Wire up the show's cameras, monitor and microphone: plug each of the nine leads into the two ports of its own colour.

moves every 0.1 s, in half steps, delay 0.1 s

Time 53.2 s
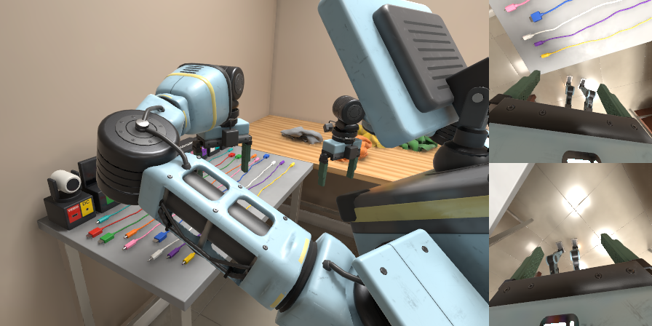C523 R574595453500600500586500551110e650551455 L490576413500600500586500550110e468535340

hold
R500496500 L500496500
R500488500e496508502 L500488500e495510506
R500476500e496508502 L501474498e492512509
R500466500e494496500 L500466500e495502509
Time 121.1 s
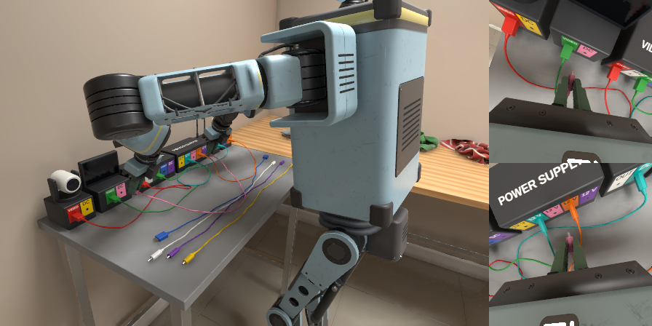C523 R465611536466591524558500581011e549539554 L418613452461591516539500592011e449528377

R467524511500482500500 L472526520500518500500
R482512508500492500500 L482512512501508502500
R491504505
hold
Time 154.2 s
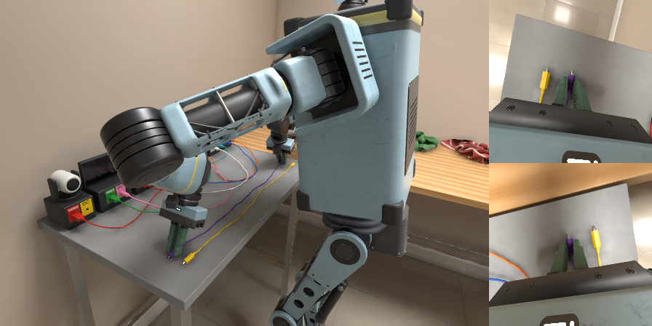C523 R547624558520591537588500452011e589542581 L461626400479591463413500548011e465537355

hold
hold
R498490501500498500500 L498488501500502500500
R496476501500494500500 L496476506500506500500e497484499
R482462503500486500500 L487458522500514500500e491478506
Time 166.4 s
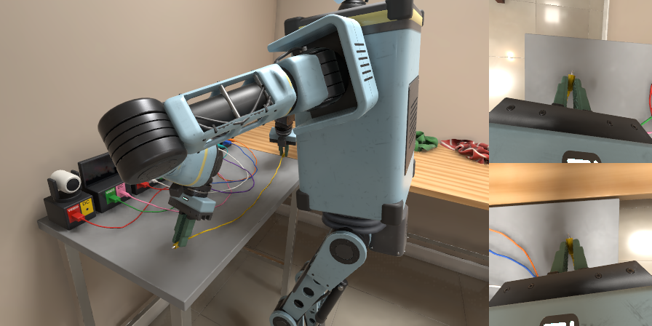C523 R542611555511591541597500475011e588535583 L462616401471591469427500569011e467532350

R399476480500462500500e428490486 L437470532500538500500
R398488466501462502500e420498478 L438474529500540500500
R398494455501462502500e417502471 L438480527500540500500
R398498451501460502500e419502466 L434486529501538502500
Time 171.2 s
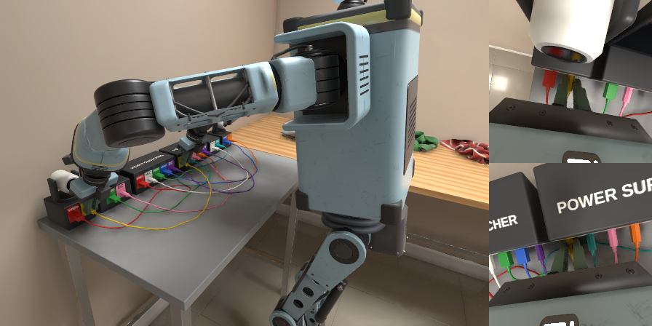C523 R444617525464591520549500587011e530539540 L394618433464591521549500587011e456529371

hold
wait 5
R502500499500500500510 L502500499500500500510
R502500499500500500507 L502500499500500500507
hold
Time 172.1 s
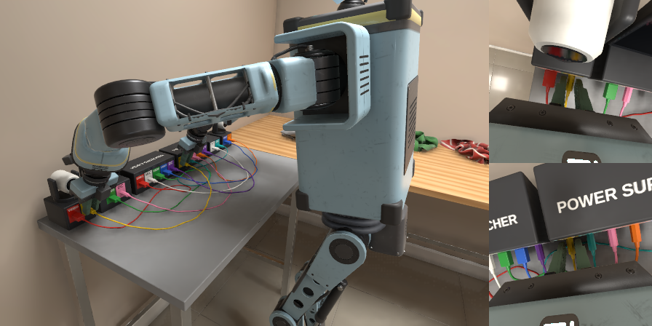C523 R444617525464591520549500587020e530539540 L394618433464591521549500587021e456529371

R502492499 L504492499
R509480494 L509480494
R523466487 L523464487
R540456477500500500537 L539454478500500500537
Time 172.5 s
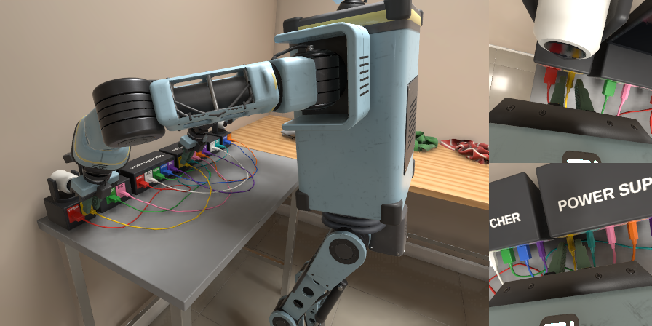C523 R446613523464591520548500587018e531537544 L396614432464591521549500587018e457527367

R558452468 L556450467
R570452461e520464544 L570450459
R576450458499500498500e518462538 L575450457
R576446458e517464532 L573446457
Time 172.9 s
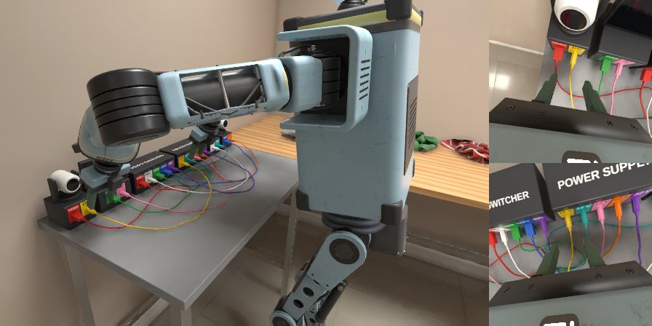C523 R460602516463591521548500588055e535529553 L410604424463591521549500587055e464522351

R564452466e513472523 L562452466
R544466476e508480514 L542466476
R524482486 L523482487
L509492494
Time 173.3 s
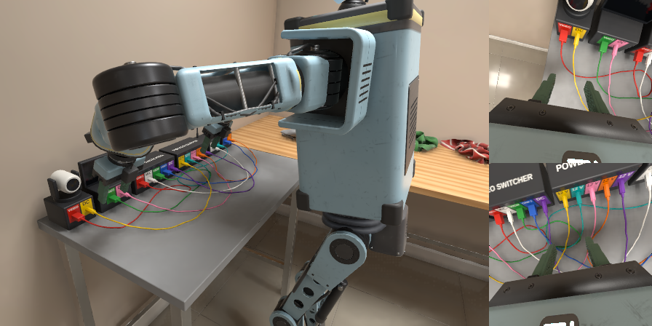C523 R470594510463591521548500588055e537525556 L420596418464591521549500587055e471519342

hold
hold
hold
hold
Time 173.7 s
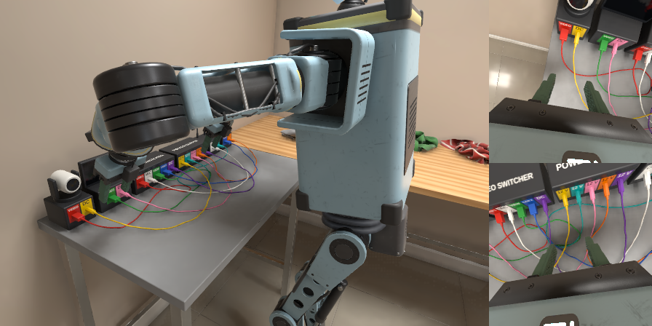C523 R470594510463591521548500588055e537525556 L420595418464591521549500587055e471519341

hold
hold
hold
hold
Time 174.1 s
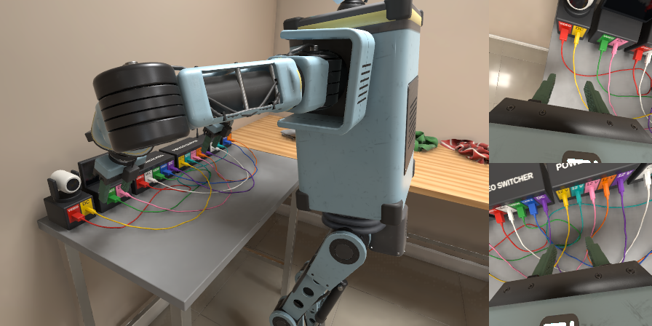C523 R470594510464591520548500588055e537525556 L420596418464591521549500587055e471519341

hold
hold
hold
hold
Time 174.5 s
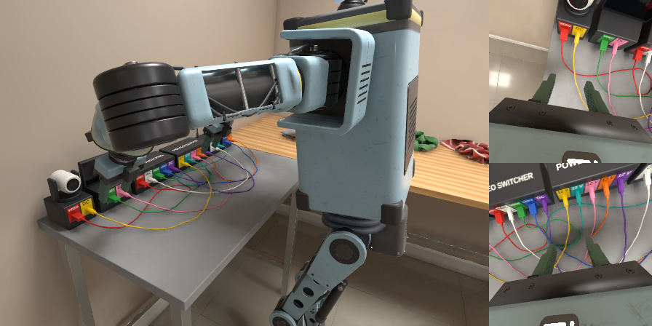C523 R470594510464591520548500588055e537525556 L420596418464591521549500587055e471519341

done
